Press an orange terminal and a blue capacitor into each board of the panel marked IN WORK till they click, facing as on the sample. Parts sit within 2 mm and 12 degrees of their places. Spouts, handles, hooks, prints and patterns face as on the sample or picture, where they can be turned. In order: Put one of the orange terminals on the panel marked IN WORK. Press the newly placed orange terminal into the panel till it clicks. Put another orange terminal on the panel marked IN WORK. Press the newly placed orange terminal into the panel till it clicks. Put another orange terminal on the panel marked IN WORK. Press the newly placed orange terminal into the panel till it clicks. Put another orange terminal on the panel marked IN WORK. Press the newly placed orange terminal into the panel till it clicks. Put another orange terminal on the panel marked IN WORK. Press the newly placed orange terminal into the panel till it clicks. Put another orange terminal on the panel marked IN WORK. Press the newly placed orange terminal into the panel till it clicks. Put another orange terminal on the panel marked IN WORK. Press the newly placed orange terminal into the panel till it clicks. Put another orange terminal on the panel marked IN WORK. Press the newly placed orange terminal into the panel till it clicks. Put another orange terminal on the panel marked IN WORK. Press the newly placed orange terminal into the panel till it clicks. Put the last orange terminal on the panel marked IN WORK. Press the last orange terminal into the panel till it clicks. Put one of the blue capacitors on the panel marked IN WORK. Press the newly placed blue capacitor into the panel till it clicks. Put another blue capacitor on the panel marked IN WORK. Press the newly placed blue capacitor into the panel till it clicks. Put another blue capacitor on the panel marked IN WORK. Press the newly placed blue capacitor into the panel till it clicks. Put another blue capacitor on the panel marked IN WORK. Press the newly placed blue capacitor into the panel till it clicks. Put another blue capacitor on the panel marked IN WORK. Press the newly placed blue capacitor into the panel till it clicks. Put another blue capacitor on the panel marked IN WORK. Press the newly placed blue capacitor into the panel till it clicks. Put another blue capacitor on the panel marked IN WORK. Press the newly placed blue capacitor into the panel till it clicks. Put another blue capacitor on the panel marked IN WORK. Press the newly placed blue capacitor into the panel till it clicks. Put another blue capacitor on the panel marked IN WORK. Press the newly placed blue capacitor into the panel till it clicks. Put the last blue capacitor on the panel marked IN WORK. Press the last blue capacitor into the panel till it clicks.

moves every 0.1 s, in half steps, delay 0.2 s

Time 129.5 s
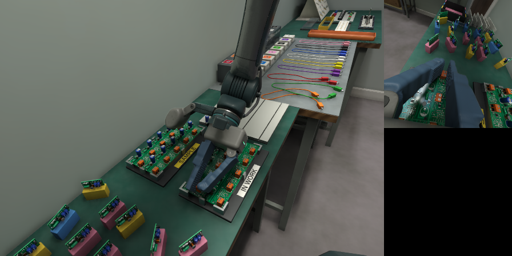C536 R490593325449552431419497558009e548469354

hold
hold
R502504499
R500510497
R502514499
R502512499
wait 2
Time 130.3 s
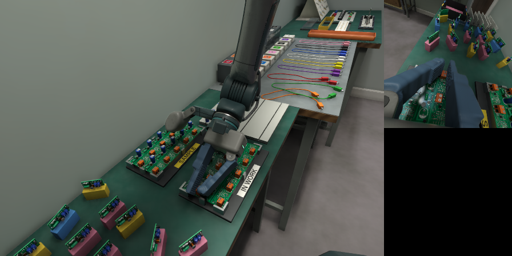C536 R490596324449552431419497558009e547472354

hold
R503500500500500500510
R503500500500500500505
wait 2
R502496499
R500494500
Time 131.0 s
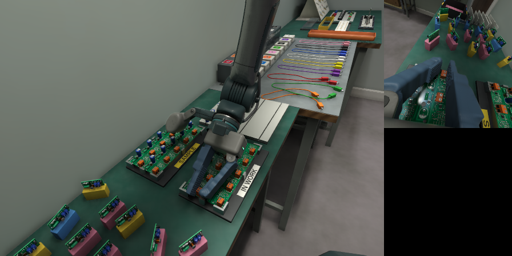C536 R490597325449552431419497558014e547473354

R501488502
R501480502
R506476501
R512478503
R519486506
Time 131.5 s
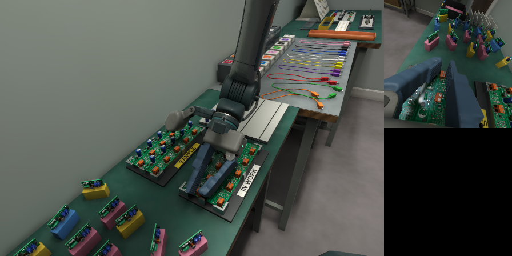C536 R490594325449552431419497558014e548470354

R522494506
R518502504
R510512500
R503520498
R500528497
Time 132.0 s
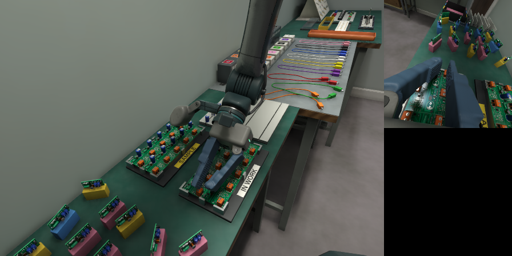C536 R494593326449552431419497558014e549469356

R499532496
R501530494
R502524496
R502510496
R503502498
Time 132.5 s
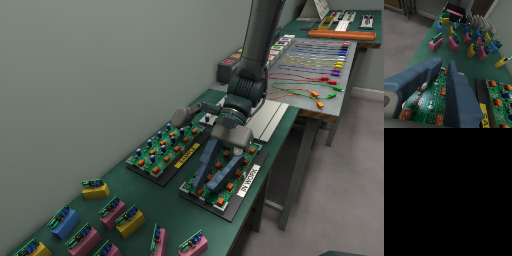C536 R494593326448550430419496558014e549471357

hold
R503502498
hold
hold
R502486499
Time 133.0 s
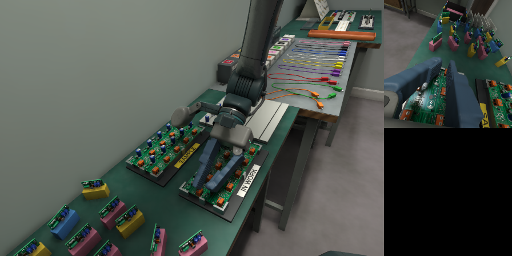C536 R494593326449551431419497558014e549469356

R503474500502500499504
R504478502504498502500
R508492507508492501500
R511500519520480500500
R515498534533468501500
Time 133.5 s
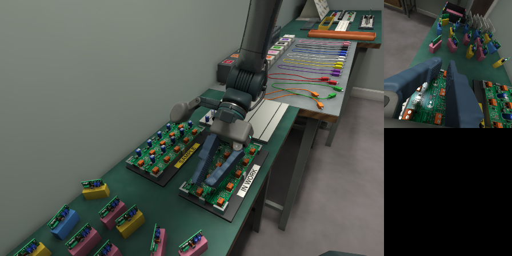C536 R494590326449553432418495557018e550465355

R520498547541454502500
R524500557546442501500
R526504563547432500500
R526502563543428498500
R526502563538426497500
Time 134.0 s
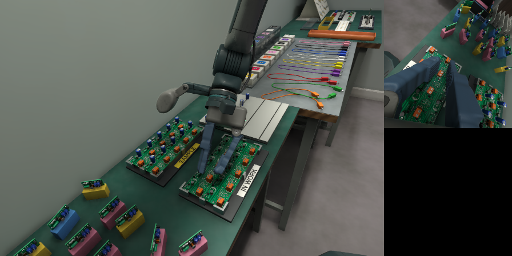C536 R500591338479577439402482511018e552458353

R528500561534424495500
R529500563528422491500
R529500563524420489500
R529500563522420486500
R528498561518420484500
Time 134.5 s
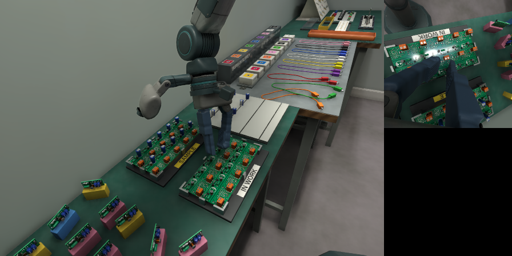C536 R507592355518591463419492442018e549460349

R528498561515420479500
R528496564512420476500
R528496564510420473500
R528496564507422470500
R529496563505424464500
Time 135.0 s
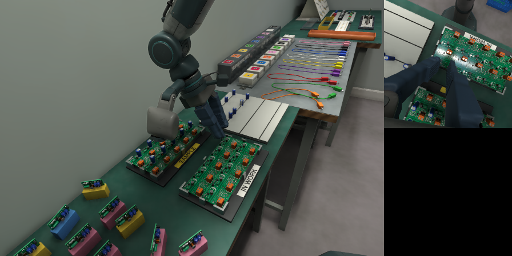C536 R513592370546589495470510405018e544467344

R528494564505426459500
R525492564503430453500
R524494562503436450500
R522498553503446453500
R521502542502458459500
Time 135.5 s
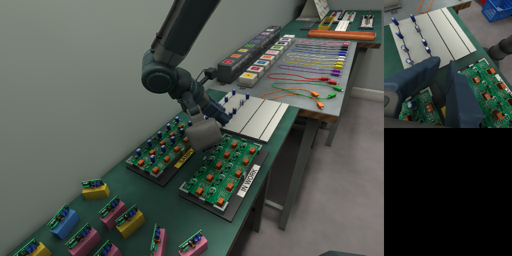C536 R519590387564569534538510408018e539479340

R513506525501474472500
R510510513501488484500
R506508505
R504506502499498498500
hold
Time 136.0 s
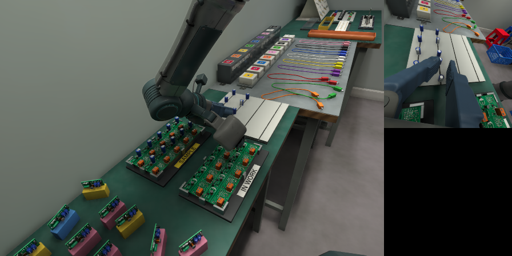C536 R522592395568552552562497422018e537488339

hold
hold
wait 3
R502502496500498500500
R501506494500496500500
R502514496
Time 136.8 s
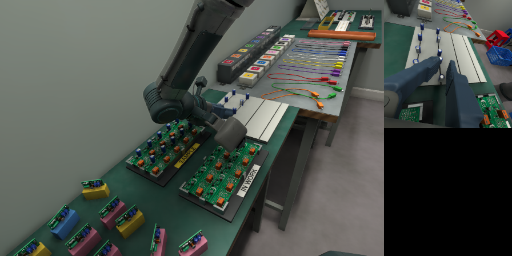C536 R522593395568552552563496422018e537489338

R503518500
R501516504
R498510504
R500504503
R501500502501500502482
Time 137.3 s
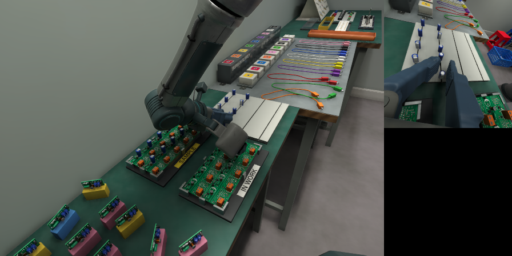C536 R522597395567551553564496423018e537493338

hold
hold
hold
R503494500
R503480500
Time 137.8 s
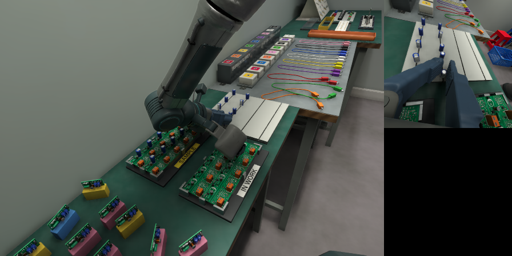C536 R522598395567551553564497423011e537493338

R502464499
R503454498500502503500
R504454495502506509500
R504464492501518522500
R505478486503530535500
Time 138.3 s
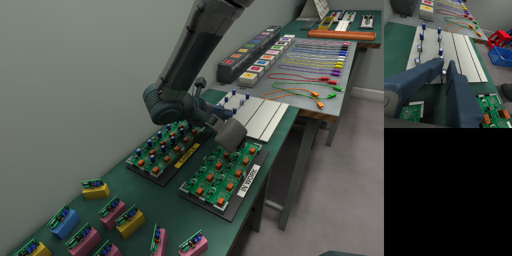C536 R522591395567553553563498423011e537484338

R507492480503544548500
R507500475503556555500
R508502474502564556500
R507504472499568553500
R505502474497570550500
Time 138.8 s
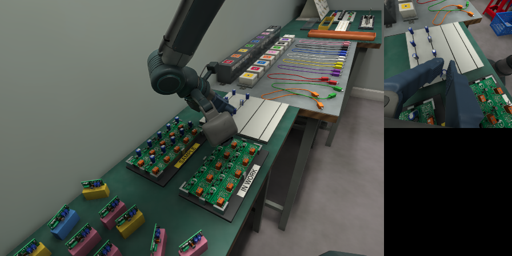C536 R522588389557577530521521405011e543467343

R504500472495574544500
R504500472493576540500
R505500474490576537500
R505498474489578533500
R504498475486580528500
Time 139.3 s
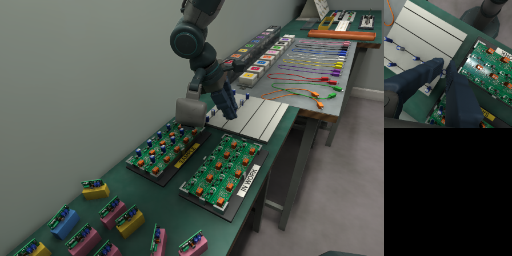C536 R523589383534594500457516411011e553454352

R503498473482580526500
R504498475478578524500
R504496475474578522500
R505496474470578520500
R503496473466576518500
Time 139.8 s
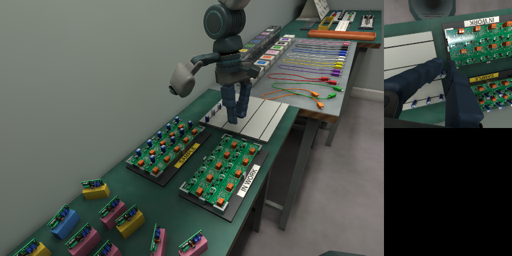C536 R523589376500596472408489463011e564448361

R503496473462574516500
R503496473458572514500
R503494473453570514500
R500492473448568514500
R498494474445562513500
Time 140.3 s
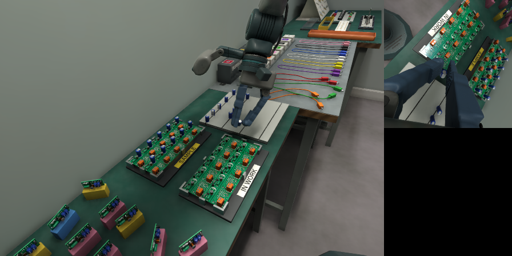C536 R522588370461581456410475535011e573449372

R499498478448550511500
R501506482456538508500
R500512487469524505500
R501516492485512503500
R501514494
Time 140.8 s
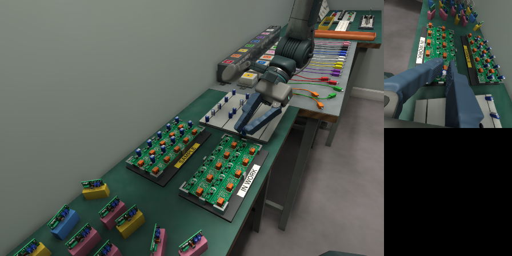C536 R522589366432554451438494579011e577462382

R500512497500500500500
hold
hold
hold
hold
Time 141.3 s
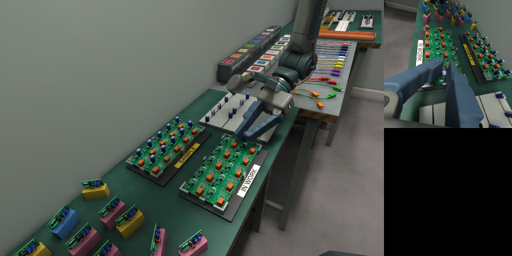C536 R522592365430552451441496580011e576465384

hold
R500498497
R499498496
hold
hold
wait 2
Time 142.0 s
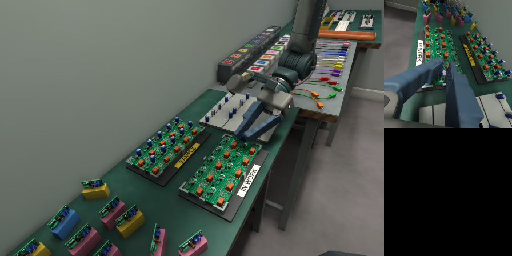C536 R522592365430552451441496580011e576465383

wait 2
R503500500
R504502505
R502506503
R502510499
R502512496
R502512499
hold
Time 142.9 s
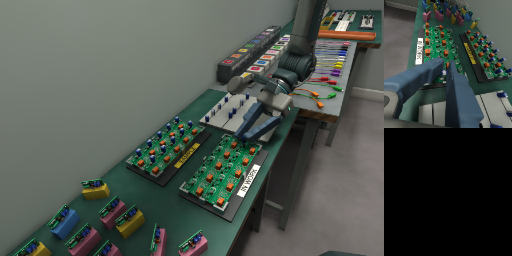C536 R522594366430552451441496580011e576468384

hold
R500498497
hold
R500498497500500500510
R500498497500500500504
hold
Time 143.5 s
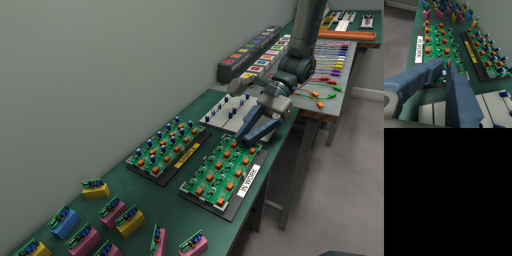C536 R522595366430552451441496580011e576469385

hold
hold
hold
hold
R500498500
R500496500
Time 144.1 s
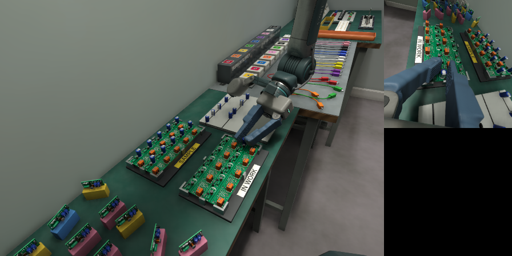C536 R522595366430552451441496580015e576469385

R500484500
R502472499
R506472498
R514482495
R519490496
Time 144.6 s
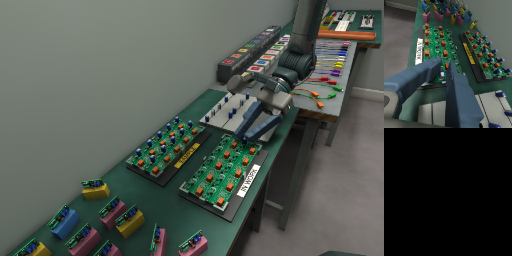C536 R523591366430552451441496580015e577465384

R519498496
R512508496
R504518495
R499522496
R498528497
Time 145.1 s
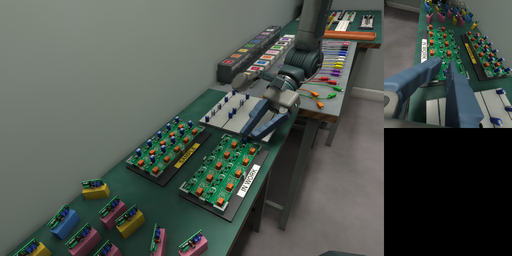C536 R526592365430551451441496580015e579465385

R496530495
R496528495
R499514496
R500502497
R500498497
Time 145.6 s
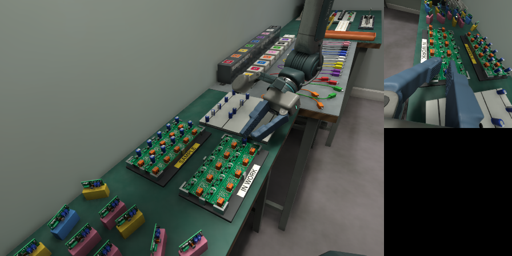C536 R526592365429550450441496580015e579467386

hold
hold
R500488497
R502478499500500500503
R501482504
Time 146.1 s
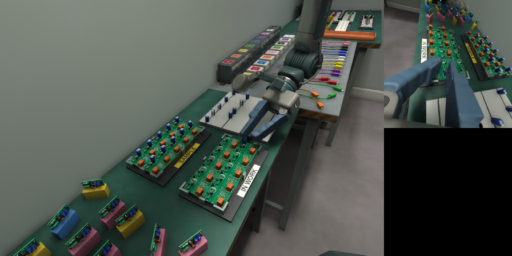C536 R526591366430552451441496580015e579465385

R498494514500498500500
R491500539500494500500
R487498560500492500500
R484496576502492499500
R483496585502492499500
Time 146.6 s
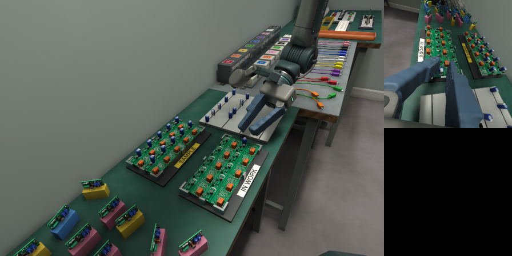C536 R525589373432551448438497578018e581465386

R481498589501490502500
R481500586501490502500
R482504580501492502500
R486506568500494500500
R490510547500496500500
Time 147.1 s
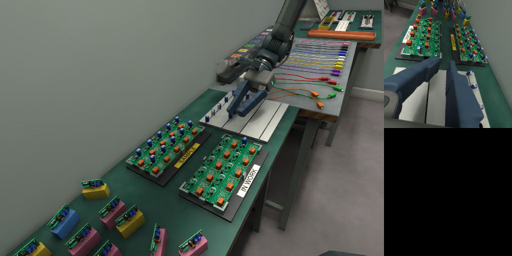C536 R520589396437551442431497572018e584474391

R493512525
R498510507
R499506498
R500502497
hold
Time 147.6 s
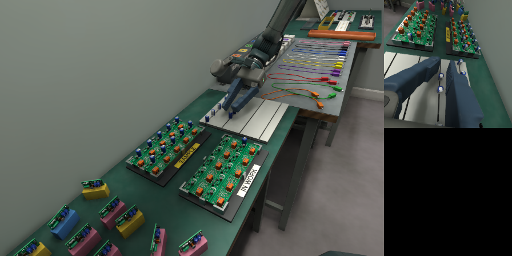C536 R519592403438551440429497570018e584481393

hold
hold
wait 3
R499510496500498500500
R499522496
R502524493
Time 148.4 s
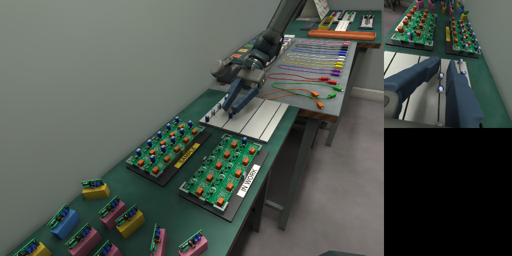C536 R519593403438551440429497570018e584482393

R505514494
hold
hold
hold
R500498497500498500482
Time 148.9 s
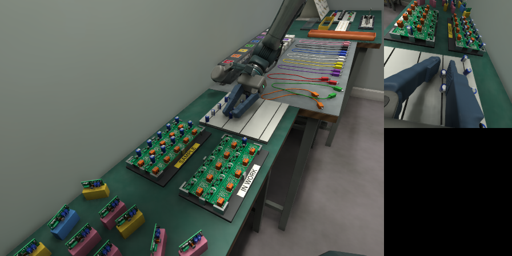C536 R520597402439551440429497570018e584486393

hold
hold
hold
hold
hold
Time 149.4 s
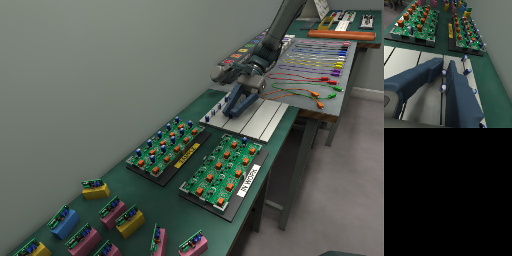C536 R520597402439551439428497569011e584486393

R500488497
R500472497
R500460493503502500500
R499454486
R498458464500502500500
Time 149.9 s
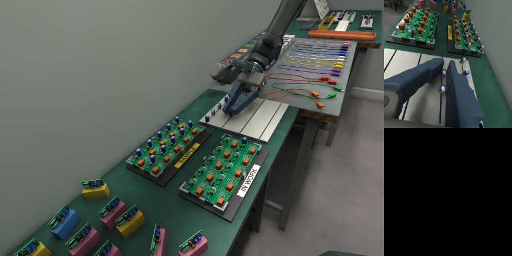C536 R520592401438552440429496570011e584481393

R497470435499504498500
R495482409499508498500
R496490396500510500500
R496496391500510500500
R495496389500510500500
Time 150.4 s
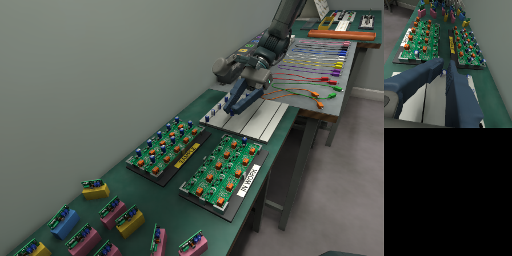C536 R518587385435552444433496574011e581467387

R495500392498508501500
R498506400498508501500
R497514422497506500500
R500516453499504498500
R501516477
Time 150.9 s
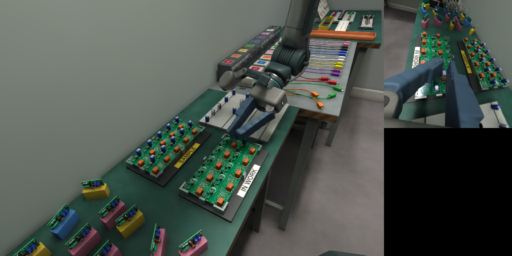C536 R516589359430552450440496580011e572462378

R501514492
R500508497
R502502499
R502498499
hold
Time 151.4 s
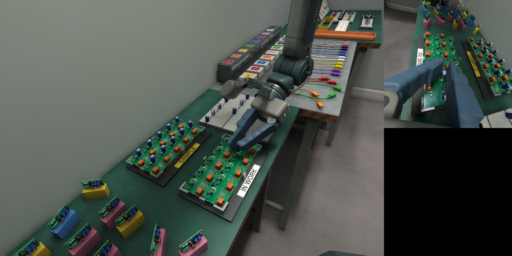C536 R516592356430552450440497580011e570465378

hold
hold
R502498499501500502500
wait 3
R500504500
R500512500500498500500
R500514500
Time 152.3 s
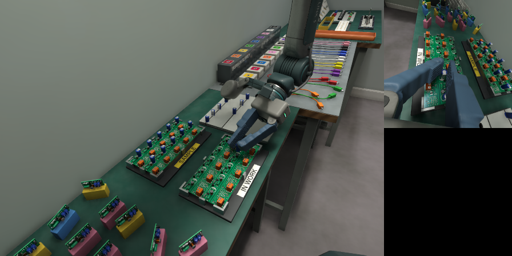C536 R516592357430552450440496580011e570466378

R502512499
R502506499
hold
hold
R500500497500500500510
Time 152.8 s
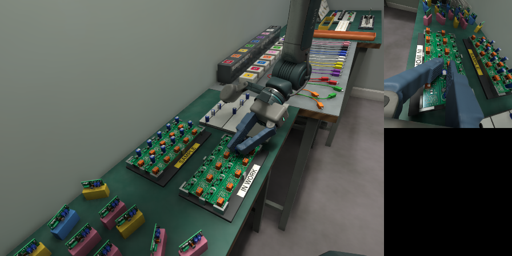C536 R516595357430551450440496580011e569469379

R500500497500500500504
hold
hold
hold
hold
R502496499
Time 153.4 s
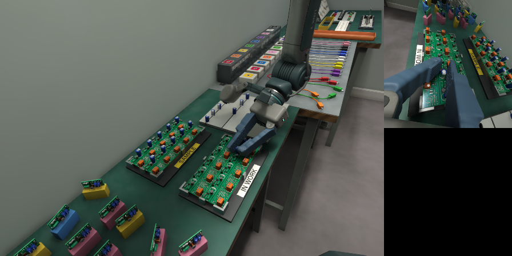C536 R516596357431551450440497580015e569469379

R500496500
R500490500
R500478500
R504472499
R510478497
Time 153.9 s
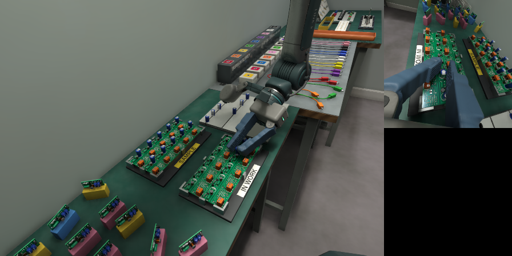C536 R516594357430551450440497580015e569467379

R518488497
R522494496
R518502497
R506512495
R499520496
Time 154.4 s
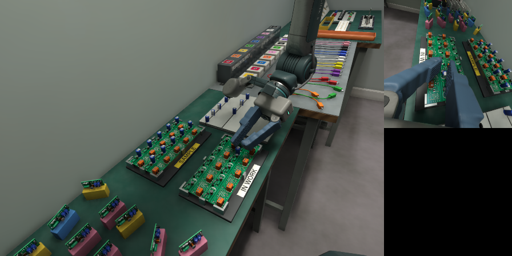C536 R519591357430552450440496580015e572464379

R499528496
R498532494
hold
R498522494
R499508496
